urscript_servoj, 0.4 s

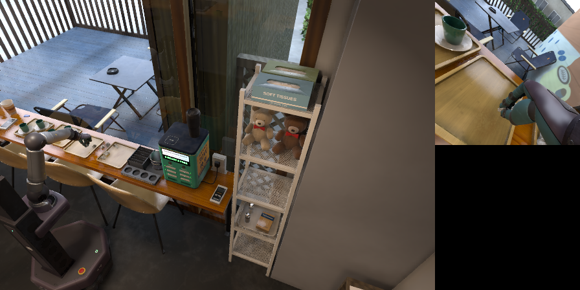R joints 18 21 35 107 -42 23 40, 561 98 49, 0 0 -100, 100 9 0, 0, tips 14 37 125, 24 48 125, 7 50 125, -10 40 61, -21 39 55. Torso joints 469. Base. Camera -502 -1362 1474, 68 26 -68, 36 -93 0
servoj([0.3225, 0.3677, 0.6107, 1.8667, -0.7358, 0.4042, 0.7020])
rq_move(255)
set_thumb([0.014, 0.037, 0.125])
set_index([0.024, 0.048, 0.125])
set_middle([0.007, 0.050, 0.125])
set_ring([-0.010, 0.040, 0.061])
set_little([-0.021, 0.039, 0.055])
set_torso([0.469])
set_base([0.000, 0.000, 0.0000])

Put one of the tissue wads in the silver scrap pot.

servoj([0.3551, 0.2655, 0.6007, 1.7867, -0.6318, 0.5914, 0.7483])
set_thumb([0.017, 0.053, 0.120])
set_index([0.022, 0.041, 0.122])
set_middle([0.006, 0.045, 0.122])
set_ring([-0.010, 0.041, 0.058])
set_little([-0.021, 0.040, 0.052])
